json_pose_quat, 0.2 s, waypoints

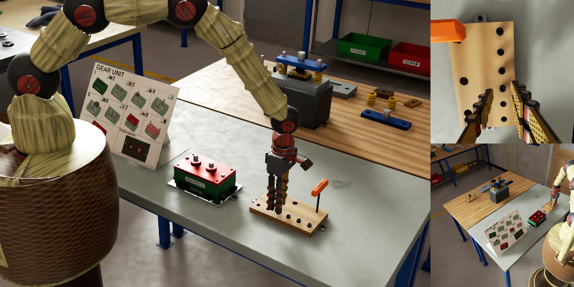R 497 -455 61, 0 0 -100, -100 -8 0, 31. Base. Camera -575 -1124 981, 66 56 -50, 65 -76 0
{"arm": {"position": [0.497, -0.455, 0.061], "rotation": [0.002, -0.734, 0.680, 0.001], "gripper": 0.031}, "base": [0.000, 0.000, 0.000]}

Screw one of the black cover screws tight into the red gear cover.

{"arm": {"position": [0.497, -0.457, 0.056], "rotation": [0.000, -0.733, 0.680, -0.002], "gripper": 0.021}}
